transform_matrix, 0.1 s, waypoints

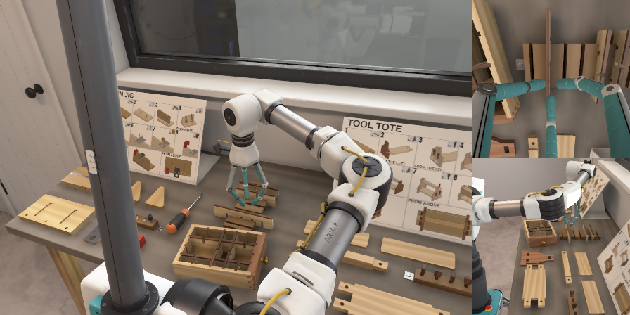R 566 56 91, -1 1 -100, 88 -47 -1, 20, tips 0 -17 200, 14 8 199, -14 8 200. Base. Camera -216 -365 831, 73 41 -55, 44 -89 -9
matrix: 0.473 0.881 -0.005 0.566 0.881 -0.473 0.010 0.056 0.006 -0.009 -1.000 0.091; gripper: 0.020; thumb: 0.000 -0.017 0.200; index: 0.014 0.008 0.199; middle: -0.014 0.008 0.200
base: 0.000 0.000 0.000

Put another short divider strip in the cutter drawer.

matrix: 0.004 1.000 -0.001 0.658 1.000 -0.004 -0.001 0.070 -0.001 -0.001 -1.000 0.079; middle: -0.015 0.008 0.199
base: 0.000 0.000 -0.001
